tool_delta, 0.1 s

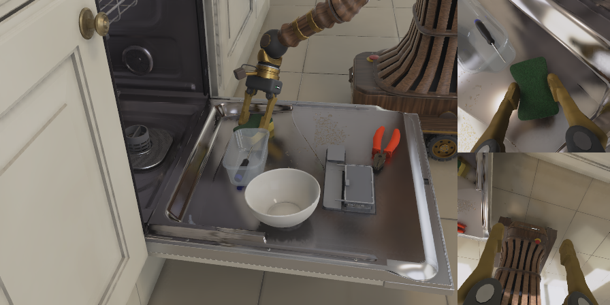R 209 360 1450, 0 100 0, 20 0 98, 100. L 31 673 1076, -29 84 -45, -74 10 66, 50. Camera 687, -3 58 82, 100 5 0

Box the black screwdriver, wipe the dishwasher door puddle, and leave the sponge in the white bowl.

R500500500 L473503483498500501499
